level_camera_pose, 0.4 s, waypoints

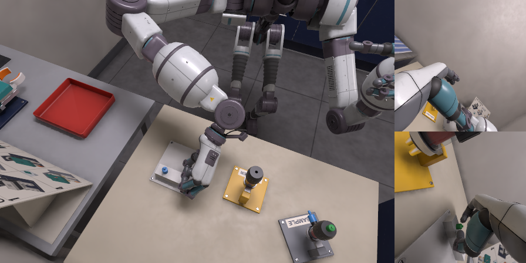R -32 701 254, -64 77 -3, -8 -10 -99, 13, tips 24 34 133, 26 80 135, 9 55 92. L 406 382 423, -100 5 4, 4 6 100, 119, tips 21 13 152, 30 -130 154, 6 -130 154. Camera 744, 2 85 52, 100 -2 0
R492675314436577497492490401013t500500500i500500500m500500500 L602596356400505504504506600119t500500500i500500500m500500500

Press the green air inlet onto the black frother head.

R492675314436577497492490401005t500505501i501494500 L601596356
